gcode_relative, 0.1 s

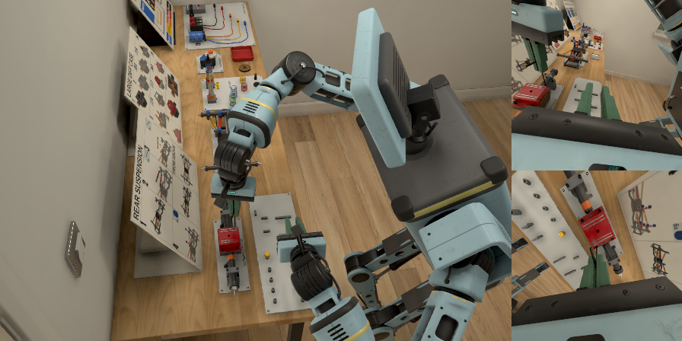R 564 -28 152, 1 0 -100, 97 -24 1, 2. L 419 57 188, 1 -96 -28, -100 -1 -1, 16. Base. Camera 603 755 1147, -8 -68 -73, -99 12 0

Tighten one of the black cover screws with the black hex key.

T1 G91 G1 X0.0 Y0.0 Z2.0 A0.0 B0.0 C0.8 S0.0
